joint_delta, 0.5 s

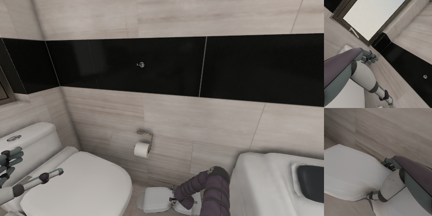R joints 69 71 26 94 -8 -30 -26, 480 -511 158, 24 20 -95, 77 -63 6, 94, tips 17 1 141, 20 110 139, 4 109 140, -13 109 135, -28 112 118. L joints -41 -32 4 137 65 -28 1, 418 39 982, 58 -81 -4, -80 -56 -20, 114, tips 15 24 137, 21 -109 141, 4 -109 141, -13 -110 136, -28 -111 118. Torso joints 152. Head -39 24. Camera 43 -59 1232, 71 -57 -41, -63 -78 0

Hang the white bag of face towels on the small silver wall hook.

R596300572743346565446484t498516499i501494501m500494500r501496500l500495503 L501500500500501500498500
